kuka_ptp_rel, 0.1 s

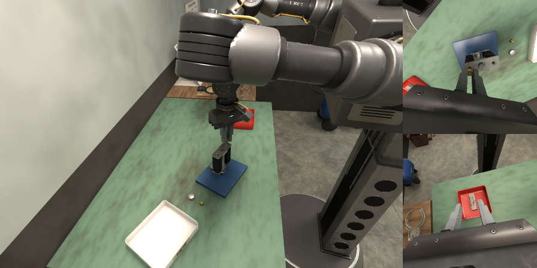R joints 106 -4 -146 69 -70 70 138, 483 -154 181, -64 -8 -77, -12 99 0, 36. L joints 106 27 -113 125 -70 3 140, 429 188 169, 0 0 -100, 71 70 0, 11. Torso joints 763. Camera 299 743 640, 29 -73 -62, -94 -32 -7

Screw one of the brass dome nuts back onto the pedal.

R: PTP_REL {A1 0.01, A2 0.08, A3 0.06, A4 0.07, A5 0.00, A6 -0.07, A7 0.01}
L: PTP_REL {A1 -0.38, A2 -0.18, A3 -0.10, A4 -0.22, A5 0.07, A6 -0.36, A7 -0.05}
L: GRIP(0.0)
